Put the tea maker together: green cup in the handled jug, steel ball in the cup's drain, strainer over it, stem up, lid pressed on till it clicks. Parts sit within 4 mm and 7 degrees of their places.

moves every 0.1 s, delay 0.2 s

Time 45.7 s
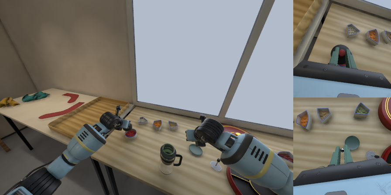C525 R562614347508586550600495493012e605583261 L466618387525569568594500466020e410603289

R474485487490485500500
R475484487489485499500
R474484487489485499500
R472485486489486500500
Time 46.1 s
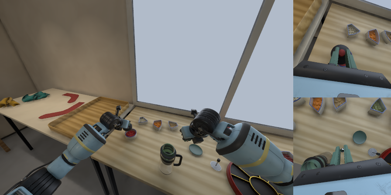C525 R551607341498593537598495517012e601577266 L466618387525569568594500466020e410603289

R469487484488487499500
R464490481487489498500
R461495480486492497500e474480517
R466499482488495497500e479476515
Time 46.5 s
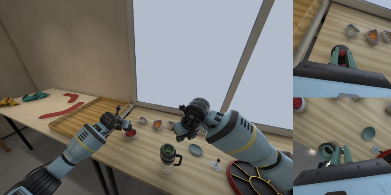C525 R537601334494598518593499536012e592572273 L466618387525569568594500466020e410603289

R474501486491498497500e482481511
R486502492e490493505
Re497497502
R500500500500500500500
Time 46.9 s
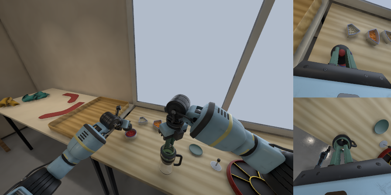C525 R526601328498600505591500541012e584564278 L466618387525569568594500466020e410603289

R500500500
hold
hold
hold
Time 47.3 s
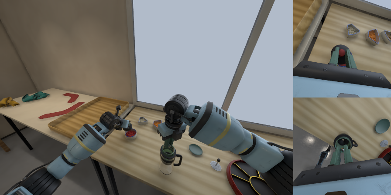C525 R525601328498600505591500541012e584564278 L466618387525569568594500466020e410603289

R502507500
R503514501
R502520501
R501523500
R500525500
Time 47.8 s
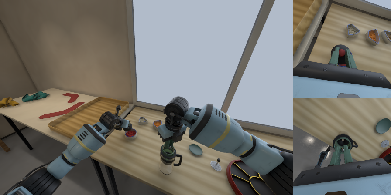C525 R526605329498600505591500541012e585567277 L466618387525569568594500466020e410603289

R500525500
R500524500
R500522500
R500518500
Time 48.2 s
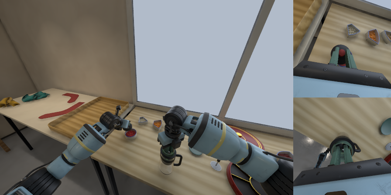C525 R526616328498600505591500541012e585572276 L466618387525569568594500466020e410603289

R500513500
R500507500
hold
hold
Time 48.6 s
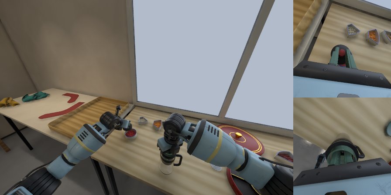C525 R526623328498600505591500541012e585575275 L466618387525569568594500466020e410603289

R500499500500500500510
R500500500500500500505
hold
hold
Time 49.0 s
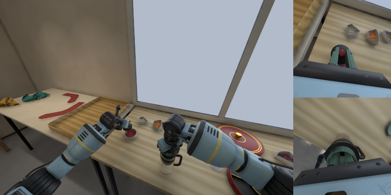C525 R526623328498600505591500541017e585575275 L466618387525569568594500466020e410603289

hold
hold
R500489500
R500477500
R500466500
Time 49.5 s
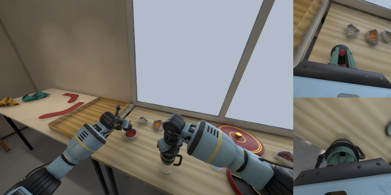C525 R526622328498600505591500541017e585574275 L466618386525569568594500466020e410603289

R501462500
R507461500
R516466499e513478499
R532481498502502500500e529482491
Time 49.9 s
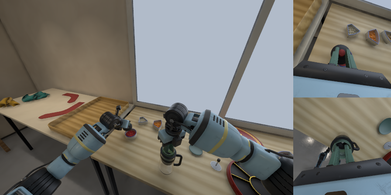C525 R527606328498600505591500541017e586566277 L466618387525569568594500466020e410603289

R545495497504504501500e540494482
R549506494508506502500e546506474
R545510492512508502500
R541513490514510502500
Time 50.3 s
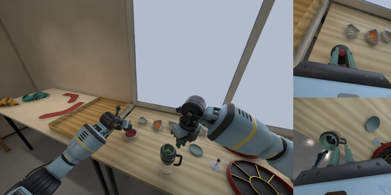C525 R544602327497599512593499536017e602563269 L466618387525569568594500466020e410603289

R539512490514511502500
R538512490514511502500e534516460
R538512490514511502500
R539512490514510502500
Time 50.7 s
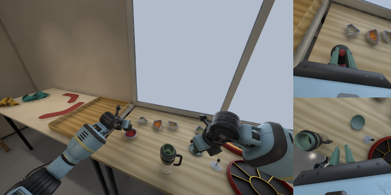C525 R562607322498594534598495520017e619569253 L466618387525569568594500466020e410603289

R539512489514510502500
R538512489514510502500
R538512490514510502500
R538517492514510503500
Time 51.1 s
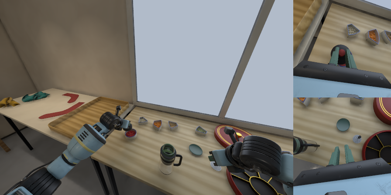C525 R579613318501585553600496503017e631573233 L466618387525569568594500466020e410603289

R536523495513510502500
R524525500508507501500
R511524504504503501500
R504515504
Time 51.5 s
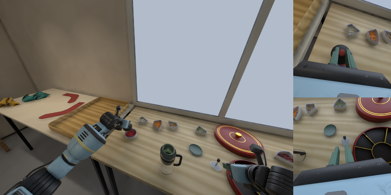C525 R593622315507574567599500490017e636575218 L466618387525569568594500466020e410603289

R501505501
hold
hold
hold
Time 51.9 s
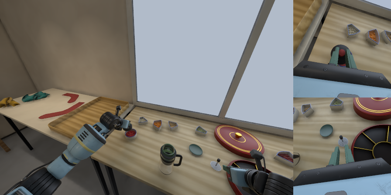C525 R594625316507573568599500489017e635577217 L466618387525569568594500466020e410603289

R501503508500500500511e498500508
R502506516
R502507521
R502507522
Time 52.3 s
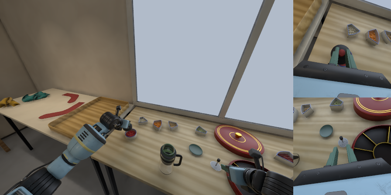C525 R595627320507573568599500489028e635577220 L466618387525569568594500466020e410603289

R502508521
R502508519
R502508514
R501507509
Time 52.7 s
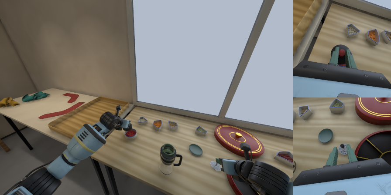C525 R595630329507573568599500489028e631581226 L466618387525569568594500466020e410603289

R501504504
hold
R500500500
hold
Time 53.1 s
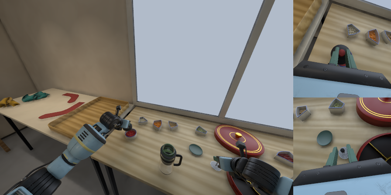C525 R596632331507573568599500489028e630582228 L466618387525569568594500466020e410603289

R500500500500500500472
hold
hold
hold
hold
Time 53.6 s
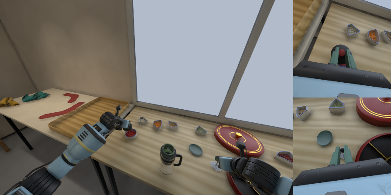C525 R596632331507573568599500489011e630582228 L466618387525569568594500466020e410603289

hold
R500486500
R498472500
R492460499500498500500e505482505
R483454498499495500500
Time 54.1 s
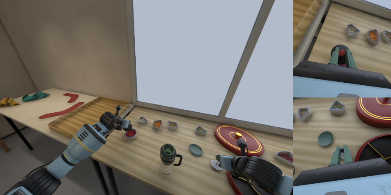C525 R596626331507573568599500489011e631580228 L466618387525569568594500466020e410603289

R471457497499492500500
R460464497500490500500
R453472497500488500500
R450475497500486500500
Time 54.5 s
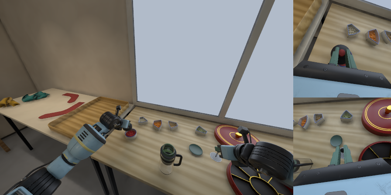C525 R584608330500574568600500500011e631573233 L466618387525569568594500466020e410603289

R449476496500486500500e490492523
R450476496500487500500
R449476496500487500500
R449479495500487500500
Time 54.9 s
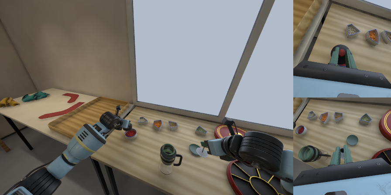C525 R562597329487573566598500520011e626571243 L466618387525569568594500466020e410603289

R448484496500489500500
R449490497500492500500
R457497498500496501500e476500525
R468501499e481500518
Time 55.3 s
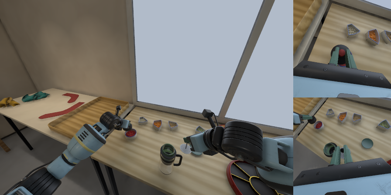C525 R539590327476574563593500536011e617570256 L466618387525569568594500466020e410603289

R483502500500499500500
hold
hold
hold
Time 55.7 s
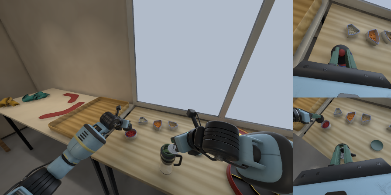C525 R530590327475574563593500537011e611570261 L466618387525569568594500466020e410603289

hold
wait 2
R491502505
R484505509
R487510507
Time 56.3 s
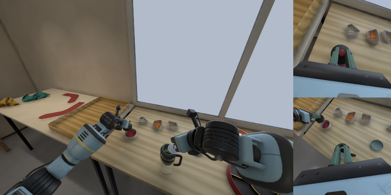C525 R529591328475574563593500537011e610571262 L466618387525569568594500466020e410603289

R495512503
R500508500
hold
hold
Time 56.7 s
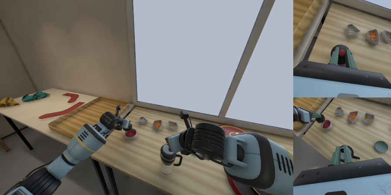C525 R526595330475574563593500537011e607573263 L466618387525569568594500466020e410603289

hold
R500510500
R500520500
R500527500
R500528501
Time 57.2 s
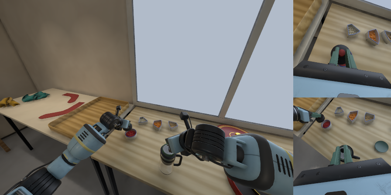C525 R526598330475574563593500537011e607576262 L466618387525569568594500466020e410603289

R500524500
R500516499
R500507500
R500502500
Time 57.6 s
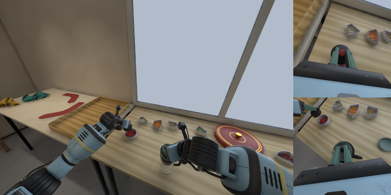C525 R526609330475574563593500538011e607581260 L466618387525569568594500466020e410603289

hold
hold
R500500500500501500510
R500500500500501500508
hold
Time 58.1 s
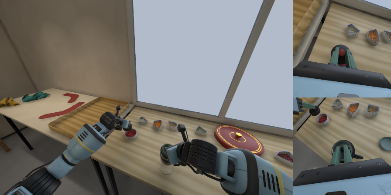C525 R526610330475574563593500537015e607581260 L466618387525569568594500466020e410603289

hold
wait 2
R501488497e505492501 L506497492500502500500
R505477495e508485501 L514493483500504500500
R517475500 L522489474500507500500
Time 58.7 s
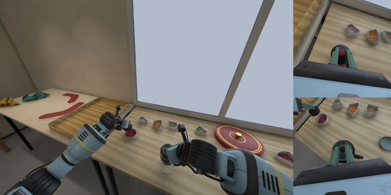C525 R526608329475574563593500537019e607580260 L467618385525569568594500465020e410603288

R529479509 L527486467500509500500
R539487519501502500500 L531485463500510500500
R546494526501505501500 L532485462500510500500
R548498528501508501500 L532486462500510500500
